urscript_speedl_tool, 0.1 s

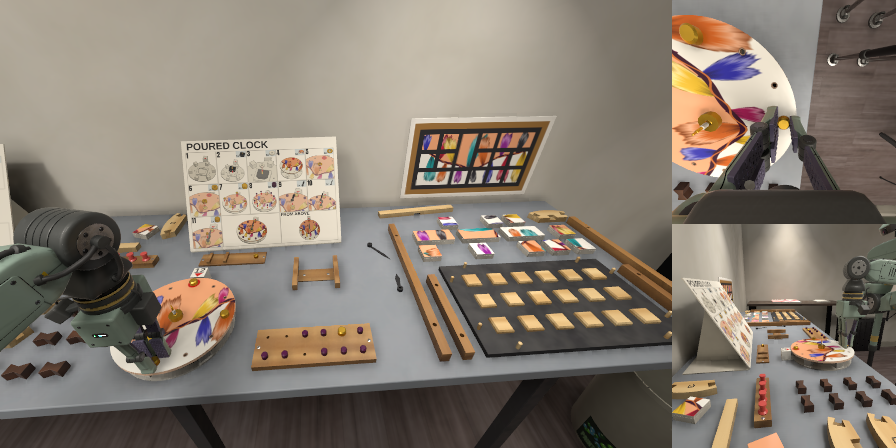R -308 438 259, 0 100 0, 9 0 -100, 14. Base. Camera 1363, 0 55 83, 100 0 0

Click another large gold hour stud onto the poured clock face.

speedl(in_tool([0.000, 0.000, -0.020, 0.00, 0.00, 0.00]), a=5)
rq_move(255)
set_base([0.000, 0.000, 0.00])
